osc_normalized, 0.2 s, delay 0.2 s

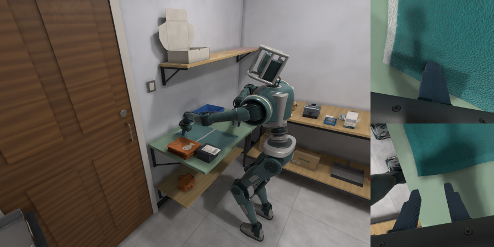R 290 -74 113, 7 0 -100, 100 0 7, 36. L 676 164 17, 34 1 -94, -94 1 -34, 0. Base. Camera -295 1209 806, 60 -67 -43, -76 -64 -7

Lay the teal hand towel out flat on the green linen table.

[0.000, 0.000, 0.000, 0.000, 0.000, 0.000, 0.34, -0.002, 0.046, 0.013, 0.000, 0.000, 0.000, 1.00, 0.000, 0.000, 0.000]
